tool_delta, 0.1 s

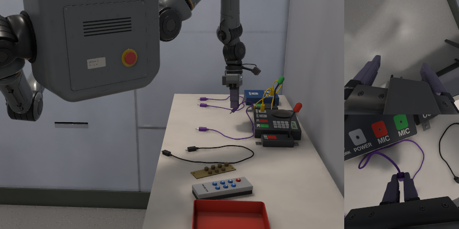R 238 532 1540, 2 98 -19, -29 -18 -94, 15. L -482 516 1584, 0 100 0, 81 0 59, 94. Base. Camera 1416, 0 35 94, 100 1 0

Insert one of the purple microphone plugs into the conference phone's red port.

R520496498502517505493 L500500500 B500500500
